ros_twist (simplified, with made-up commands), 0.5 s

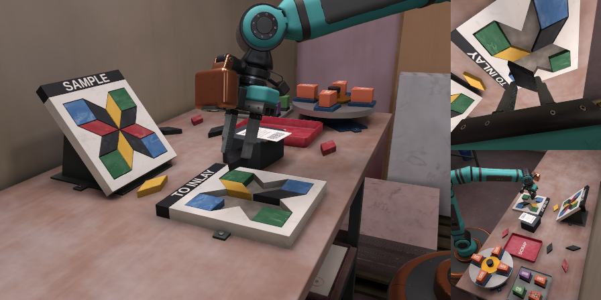R 415 571 115, -3 34 -94, -100 -10 -1, 37. Camera -80 1077 367, 68 -65 -34, -70 -71 -3

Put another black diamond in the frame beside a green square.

twist: {linear: {x: -0.077, y: 0.031, z: -0.089}, angular: {x: 0.00, y: 0.00, z: 0.30}}
gripper: {position: 0.028}
